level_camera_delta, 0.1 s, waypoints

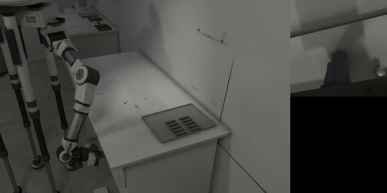R -169 907 990, 87 35 35, -38 0 93, 0. Base. Camera 942, 0 50 86, 100 0 0

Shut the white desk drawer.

R508498501500500499500 B500501500
